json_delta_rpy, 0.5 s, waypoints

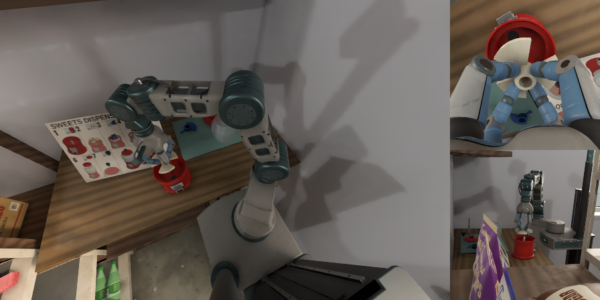R 385 242 196, 0 0 -100, 94 35 0, 25, tips 0 -22 157, 23 0 157, 0 23 158, -21 0 158. Base. Camera 6 135 704, 51 -22 -83, -39 -92 0

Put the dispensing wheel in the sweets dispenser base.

{"arm": {"position": {"x": -7.4, "y": -3.8, "z": -11.5}, "rotation": {"roll": 0.0, "pitch": 0.0, "yaw": -0.5}, "grip": 0.07, "thumb": {"thumb_x": 0.0, "thumb_y": 10.0, "thumb_z": -4.0}, "index": {"index_x": -13.8, "index_y": 0.0, "index_z": -6.7}, "middle": {"middle_x": -2.0, "middle_y": -18.0, "middle_z": -8.2}, "ring": {"ring_x": 17.8, "ring_y": 0.0, "ring_z": -8.9}}}
